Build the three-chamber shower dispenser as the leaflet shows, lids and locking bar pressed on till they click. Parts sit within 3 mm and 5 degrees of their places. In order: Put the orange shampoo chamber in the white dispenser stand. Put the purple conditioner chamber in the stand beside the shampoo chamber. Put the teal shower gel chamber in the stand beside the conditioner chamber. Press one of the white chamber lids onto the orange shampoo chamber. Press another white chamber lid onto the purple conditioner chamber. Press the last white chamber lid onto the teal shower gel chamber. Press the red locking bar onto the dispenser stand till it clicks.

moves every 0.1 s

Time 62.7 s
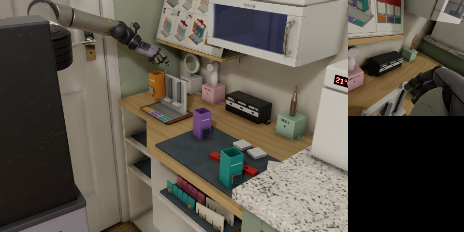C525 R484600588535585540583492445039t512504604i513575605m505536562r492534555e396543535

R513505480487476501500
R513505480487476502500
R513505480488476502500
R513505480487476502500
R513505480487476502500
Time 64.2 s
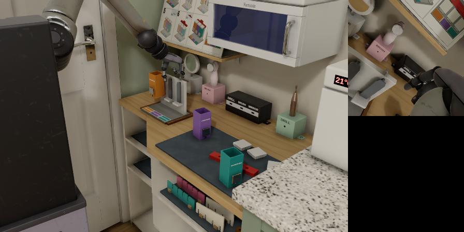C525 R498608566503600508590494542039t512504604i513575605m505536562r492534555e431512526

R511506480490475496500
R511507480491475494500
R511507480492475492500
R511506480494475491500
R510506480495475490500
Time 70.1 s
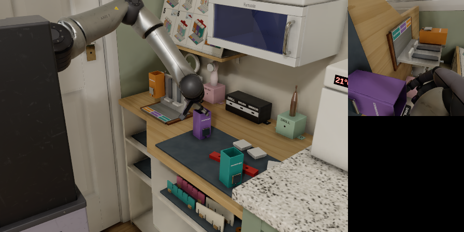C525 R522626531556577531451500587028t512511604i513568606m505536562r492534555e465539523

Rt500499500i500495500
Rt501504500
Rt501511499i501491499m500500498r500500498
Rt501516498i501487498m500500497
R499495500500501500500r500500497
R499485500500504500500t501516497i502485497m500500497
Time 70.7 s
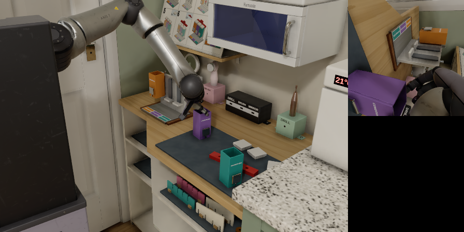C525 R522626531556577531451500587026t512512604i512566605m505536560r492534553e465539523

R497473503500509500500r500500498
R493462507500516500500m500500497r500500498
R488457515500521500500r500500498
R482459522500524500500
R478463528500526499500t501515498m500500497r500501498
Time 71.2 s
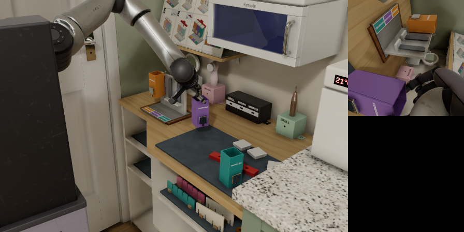C525 R519614534561577520469500595026t513513604i513566605m505536556r492534550e453529528

R475468531500526500500
R474470533500526500500e440467502
R474471533500526500500t501516498m500501499r500501498e441471499
R474471534500527500500e442475496
R474471534500527500500
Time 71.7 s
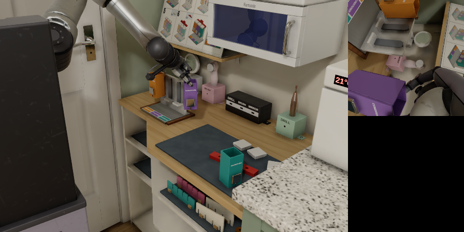C525 R511603546564577498503500600026t513513605i513566605m505537553r491536547e430517529

R473471534500527500500
R473471534500526500500
R474471534500526500500
R474471533500526500500
R475472533500527500500
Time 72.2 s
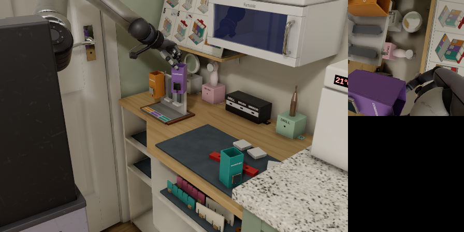C525 R502592559559577476537500593027t513513605i513566605m505537553r491536547e413512526

R474474535500527499500
R475479537500527500500
R475486541500526500500
R476496543500524500500
R479505542500521500500
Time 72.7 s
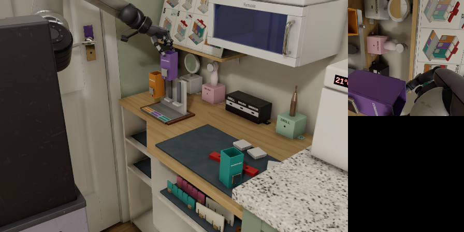C525 R492585573548577457567500574027t513513605i513566605m505537553r491536547e408516528

R483511536500516500500
R488512528500512500500
R492509519500508500500
R495505511
hold
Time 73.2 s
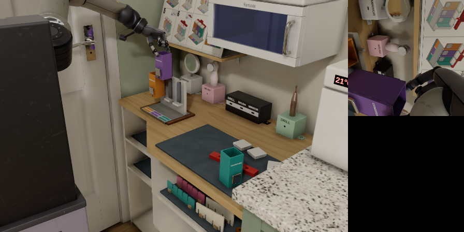C525 R488589584540577450578500562027t513513605i513566605m505537553r491536547e411527534

hold
hold
hold
hold
hold
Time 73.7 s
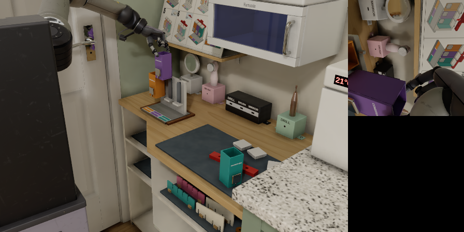C525 R487589585540577449578500562027t513513605i513566605m505537553r491536547e411527535

R500498498
R500498497
hold
hold
hold
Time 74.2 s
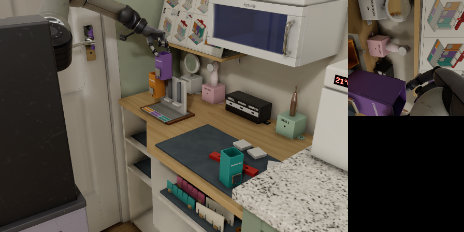C525 R488589584540577449578500562027t513513605i513566605m505537553r491536547e411527535

hold
R501500500500501500500
R502501502500503499500
R503503502
R502505502
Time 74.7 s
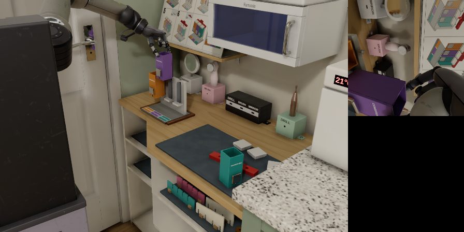C525 R488590585539576449580500560027t513513605i513566605m505537553r491536547e412528535

R501506500
R500507499
R499507499
R499506499
R499504499
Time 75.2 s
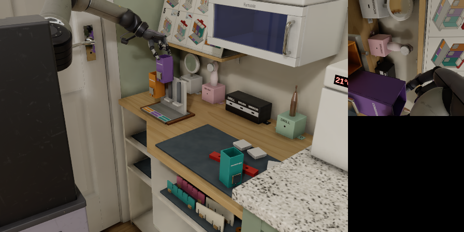C525 R488593585539576448580500560027t513513605i513566605m505537553r491536547e412531536

hold
hold
hold
R500509498
R500520499
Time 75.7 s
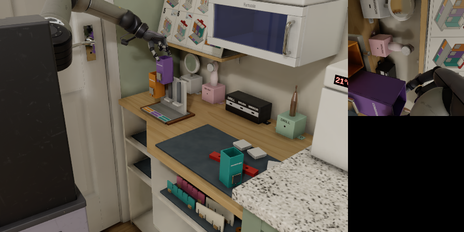C525 R488595585539576448580500560027t513513605i513566605m505537553r491536547e412531536

R500532499
R500538499
R500540499501500500500
R499539498
R499532498t502516497i500486498m500500499
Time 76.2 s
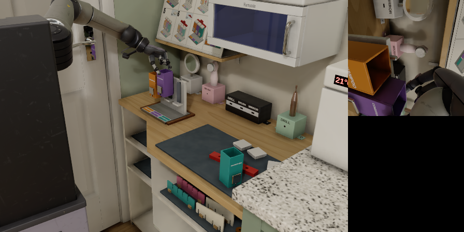C525 R489609585539576449580499560027t513513605i513566605m505537553r491536547e413540539

R499523498
R500513499
hold
hold
hold
hold
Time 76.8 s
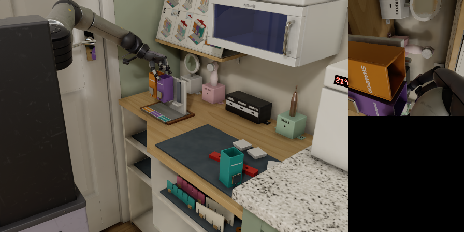C525 R488613585539577449580499560026t512513604i512566605m505537552r491536547e413544539

Rt501508499i501492499
R500500498t501500500i501500500
Rt500499500i500502500
Rt500498500i500503500
Rt500497500i499503500
Rt500496500i500503500
Ri500503500
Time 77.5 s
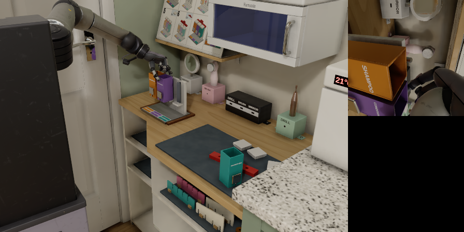C525 R488614585539577449580499560032t512509604i512570605m505537552r491536547e413544539

Ri500503500
Ri500503500
hold
Ri500504500
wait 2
R499489499t501496500i501508499m500499504r500499504
R500480495500499501500i501509499m500498506
R505475480500495501500t500497500m500499506r500499505
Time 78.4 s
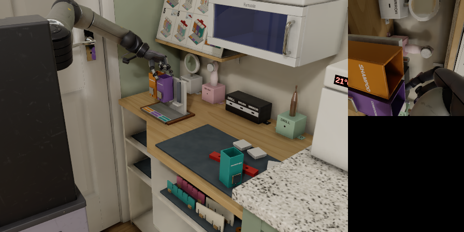C525 R488612585539577449580499560039t513505604i512577605m505536556r492535550e413542539

R512478462500489502500t500499500i500499500m500500505r500499505
R519487444501483503500i500496501m500501504
R524496433501480504500
R527503427501478505500r500500501
R528507424501477505500m500500501
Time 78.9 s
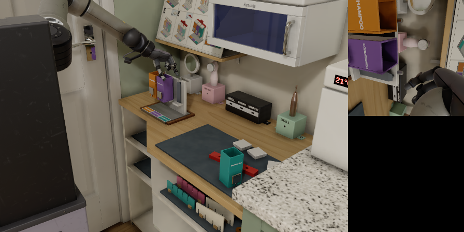C525 R496607567545579458566502575040t513504604i513575605m505537562r492534555e409528535

R528508423501476505500
R527509423501476504500
R526509424501476504500e544495499
R526509424501477504500e553502500
R527509425501477505500e563508498
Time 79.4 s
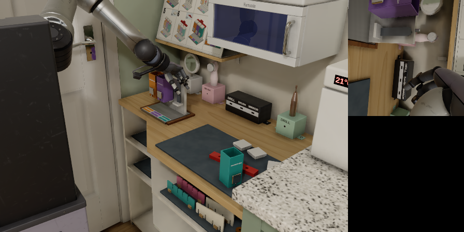C525 R507611538552582474540504592039t513504604i513575606m505536562r492534555e422523533

R527509425501477505500
R527509425501476505500
R527509425501476505500
R528509424501476505500
R528509424501477505500
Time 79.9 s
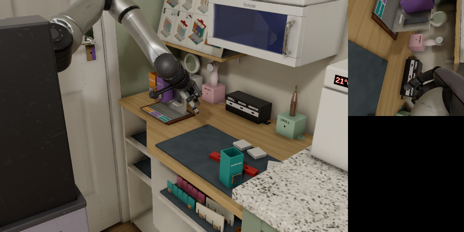C525 R518615511552585491510504599039t513504604i513575606m505536562r492534555e450531529

R528509424501477505500
R528508424501477505500
R528508424501476504500
R528508424501476504500
R527509426501477504500
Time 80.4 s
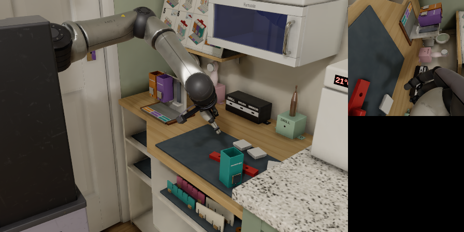C525 R529618483547588508478503598039t513504604i513575606m505536562r492534555e477549512

R526508430501479504500
R521506441501483503500
R515504455501487503500
R508502473500492501500
hold
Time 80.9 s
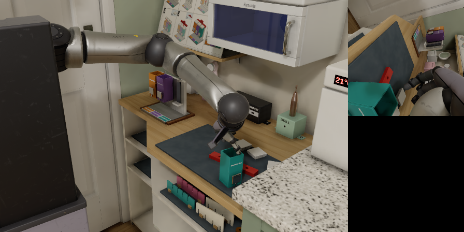C525 R536621462539590519457500590039t513504604i513575606m505536562r492534555e488561489

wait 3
R499499500500500500500
hold
R499499500
hold
hold
R499501501
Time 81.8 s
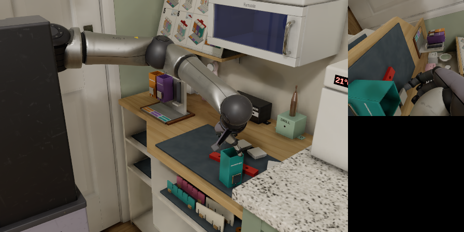C525 R537621460539590519456500590039t513504604i513575606m505536562r492534555e488562488

R500503503
R500505504
R500506504
R500506504
R500507503
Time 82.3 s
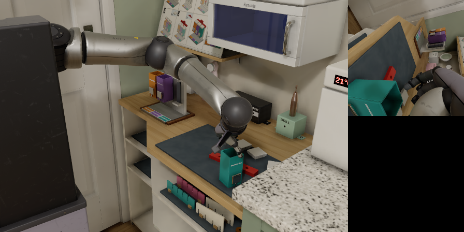C525 R537623462539590519456500590039t513504604i513575606m505536562r492534555e488562488

R500507502
R500507501
R500506501
R500504501
hold
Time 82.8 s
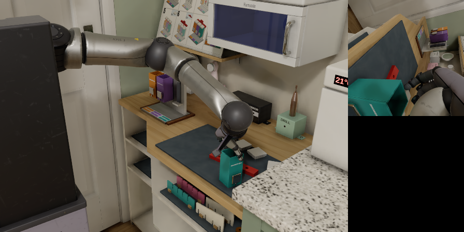C525 R538626462539590519456500590039t513504604i513575606m505536562r492534555e488563487

hold
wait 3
R498499501
hold
R498499502
hold
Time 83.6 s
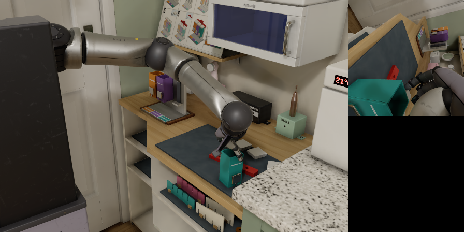C525 R538626462539590519456500590039t513504604i513575606m505536562r492534555e488563487

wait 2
Rt500503500i500498500
Rt500504500i500496500
Rt500504500
Rt500504500i500496500
Rt500504500i500496500
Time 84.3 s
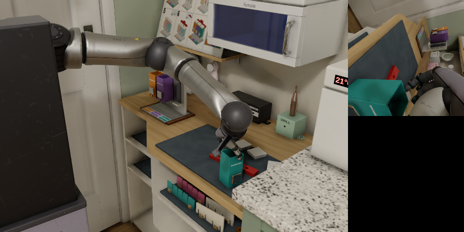C525 R538626463539590519456500590032t513508604i513570606m505536562r492534555e488563487

Rt500504500i500496500
Rt500504500i500496500
Rt500499500i500495500
Rt500499500i500499500
Rt500506499i500495499m500500499
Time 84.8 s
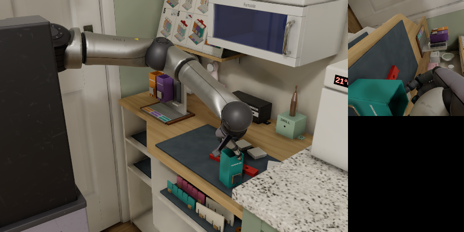C525 R538626463539590519456500590029t513510604i513566605m505536562r492534555e488563487

Rt501513499i501491499m500500497r500500498
Rt501517498i501487498
R498498500t501515498m500500497r500500497
R498490500501502500500t501516498i502485498m500500497
R498479502501506500500r500500498
R494467511500513499500t501515498m500500497r500500498
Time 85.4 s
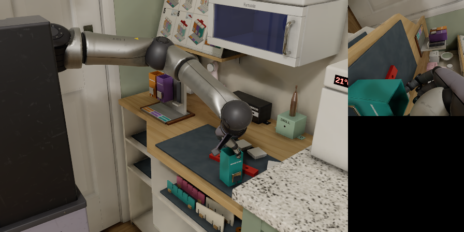C525 R538624462539590519457500590026t513512604i513566606m505537557r492534552e488562488

R489458524500518499500i501484497r500500498
R482459542500522500500
R476465556500523500500m500500498r500501498
R472472565500523500500e456459567
R469476569500522500500
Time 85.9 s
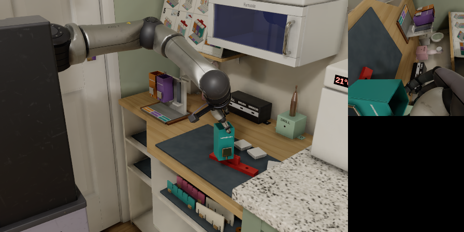C525 R532611477543590507483500598026t513512605i513565606m505537554r492535549e479551509

R468477570500522500500i501485497m500501499r500501498
R468477570500522501500
R468477571500523501500
R468477571500522501500
R468477571500522500500
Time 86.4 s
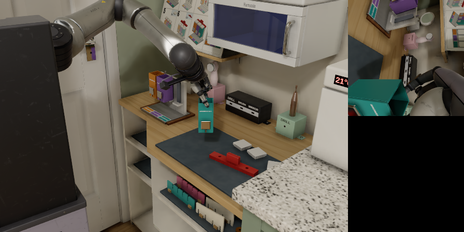C525 R521603504543590494512501599027t513512605i513565605m505538553r492536547e453535530

R468477571500522500500
R468478571500522500500
R469478571501522500500
R469478571500523500500
R470478570500523499500
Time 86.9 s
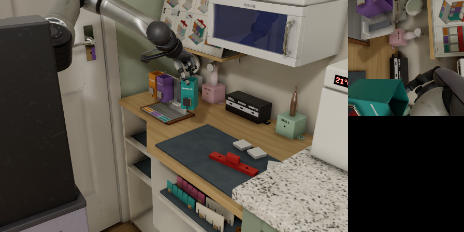C525 R510595530539590482540501591027t513512605i513565605m505538553r492536547e420528535

R471478569500522499500
R472478568501522499500
R476481567501521498500e468510497
R480485566501521498500
R484493561501519498500
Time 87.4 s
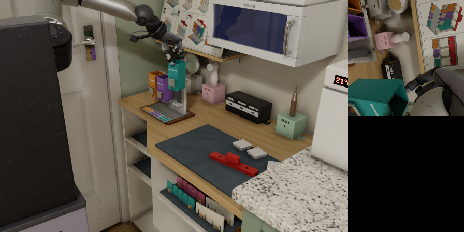C525 R500588556532590471564501577027t513512605i513565605m505538553r492536547e403527533

R487500553501518499500
R491504541501515499500
R494505530501512499500
R497503518
R498501509
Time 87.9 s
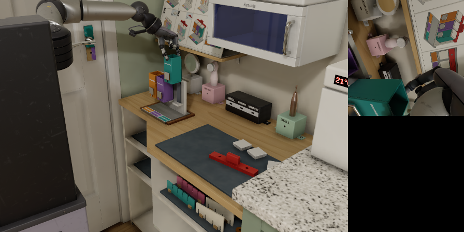C525 R497589573528590466578500563027t513512605i513565605m505538553r492536547e402544537

R499500503500502500500
hold
hold
hold
hold
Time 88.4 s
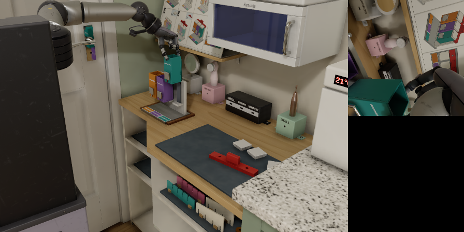C525 R497589574527590465579500562027t513512605i513565605m505538553r492536547e402545537

R500500499501501500500
R501501500502501500500
R502503500
R501505500
R501506499
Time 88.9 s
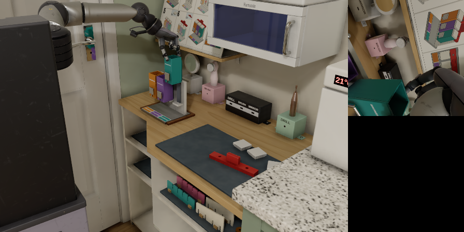C525 R497590574527590466579499561027t513512605i513565605m505538553r492536547e403545538

R500506499
R500506499
R499505499
R499504499
hold
